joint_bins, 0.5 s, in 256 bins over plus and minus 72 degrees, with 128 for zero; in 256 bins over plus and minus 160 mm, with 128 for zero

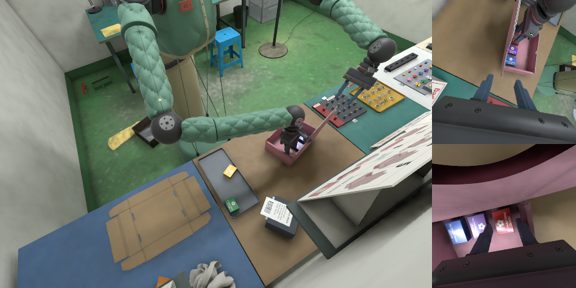R joints 62 32 -84 90 56 -76 64, 824 -91 56, 18 -1 -98, -4 -100 0, 51. L joints 72 38 -78 79 104 -74 -56, 893 152 235, -11 -50 -86, -99 5 10, 46. Torso joints 838. Base. Camera 990 -685 905, -45 37 -81, 73 68 -9

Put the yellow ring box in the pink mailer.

130 142 132 142 131 122 143 148 128 128 128 128 128 128 128 107 128 128 128 128
